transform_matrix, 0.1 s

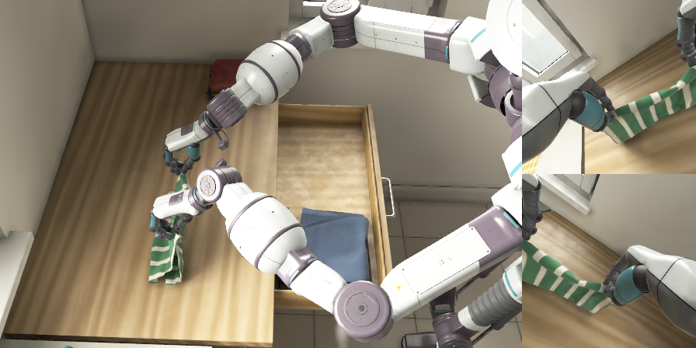R 886 -178 286, 8 0 -100, 100 -4 8, 0, tips 23 53 151, 30 70 153, 6 65 152. L 893 44 287, 7 -1 -100, -100 3 -7, 0, tips 23 -53 151, 30 -72 154, 6 -66 152. Base. Camera 682 1061 1618, -1 -67 -74, -100 1 1
right matrix: 0.040 0.996 0.077 0.886 0.999 -0.040 -0.003 -0.178 0.000 0.077 -0.997 0.286; gripper: 0.000; thumb: 0.023 0.053 0.151; index: 0.030 0.070 0.153; middle: 0.006 0.065 0.152
left matrix: -0.028 -0.997 0.070 0.893 -1.000 0.027 -0.008 0.044 0.006 -0.070 -0.998 0.287; gripper: 0.000; thumb: 0.023 -0.053 0.151; index: 0.030 -0.072 0.154; middle: 0.006 -0.066 0.152
base: 0.000 0.000 0.000

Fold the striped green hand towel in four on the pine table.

right matrix: 0.040 0.996 0.074 0.870 0.999 -0.040 -0.002 -0.177 0.001 0.074 -0.997 0.273; thumb: 0.025 0.077 0.140; index: 0.029 0.051 0.145; middle: 0.006 0.060 0.149
left matrix: -0.028 -0.997 0.066 0.877 -1.000 0.028 -0.008 0.044 0.006 -0.067 -0.998 0.273; thumb: 0.026 -0.079 0.139; index: 0.029 -0.052 0.146; middle: 0.006 -0.062 0.150
